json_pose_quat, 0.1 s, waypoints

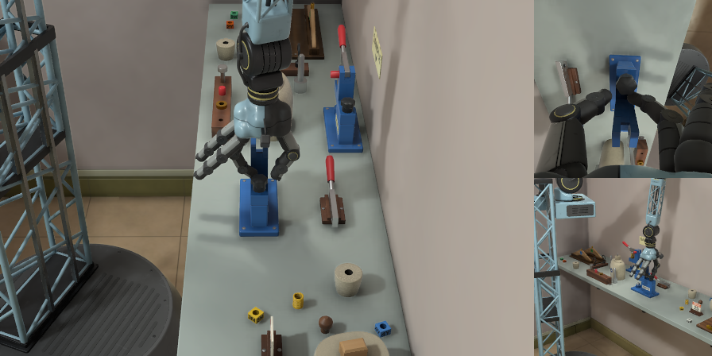R 536 17 133, -1 0 -100, -93 -38 1, 26, tips 0 -31 176, 30 124 157, 0 18 175, -30 124 157. Base. Camera 1032 -1218 1136, -29 74 -61, 93 37 1
{"arm": {"position": [0.536, 0.017, 0.133], "rotation": [0.003, 0.830, -0.557, -0.006], "gripper": 0.026, "thumb": [0.000, -0.031, 0.176], "index": [0.030, 0.124, 0.157], "middle": [0.000, 0.018, 0.175], "ring": [-0.030, 0.124, 0.157]}, "base": [0.000, 0.000, 0.000]}

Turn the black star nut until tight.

{"arm": {"position": [0.518, 0.005, 0.134], "rotation": [0.002, 0.831, -0.557, -0.007], "gripper": 0.031, "index": [0.030, 0.124, 0.158], "middle": [0.000, 0.025, 0.177], "ring": [-0.030, 0.125, 0.157]}}
